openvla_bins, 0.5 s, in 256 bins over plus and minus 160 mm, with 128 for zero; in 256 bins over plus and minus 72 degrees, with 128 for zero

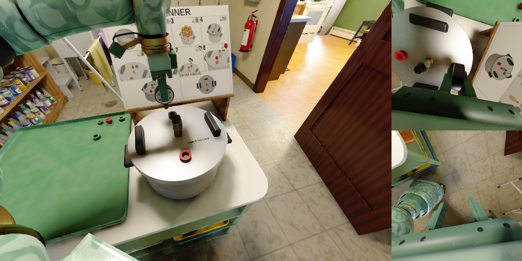R 437 170 223, 0 69 72, 100 -7 6, 54. L -93 -105 429, 0 70 71, -30 -68 67, 19. Base. Head 21 46. Camera 475, 0 -70 -72

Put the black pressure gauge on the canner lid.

128 128 128 128 128 128 125 138 126 129 128 128 128 1 128 128 128 128 128
